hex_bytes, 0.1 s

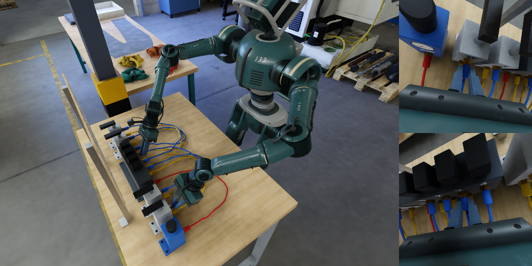R -278 784 682, -31 85 -43, -54 21 81, 14. L -106 784 420, -51 85 -12, -53 -20 82, 14. Base. Camera 870, -2 70 71, 100 2 0

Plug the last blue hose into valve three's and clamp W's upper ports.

83180081A800800800FFF829801817800800800FFF800800800
